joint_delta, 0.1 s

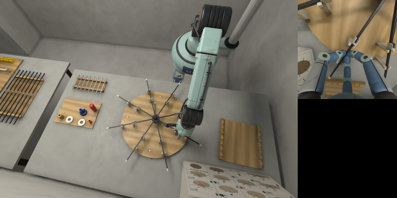R joints 3 33 91 -2 47 -160, 518 -40 68, -1 -4 -100, -93 37 0, 1, tips 0 -12 146, 5 3 146, -6 3 146. Torso joints 203. Base. Camera 795 -116 929, -46 -14 -88, -19 98 -5

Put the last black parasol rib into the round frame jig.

R500501500500499500499t500499500i501500500m499500500 B500500500
